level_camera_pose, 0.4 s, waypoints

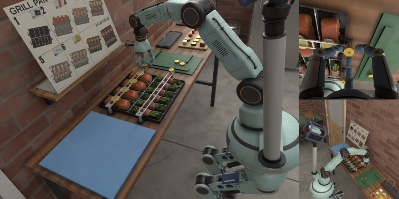R -91 622 1114, 0 100 0, 75 0 67, 35, tips 0 -26 147, 22 13 147, -22 13 147. Base. Camera 692, -6 62 78, 100 10 0
R477655529500600500575500567035t500500500i500500500m500500500 B500500500

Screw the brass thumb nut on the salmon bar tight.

R477655529500600501488499599036
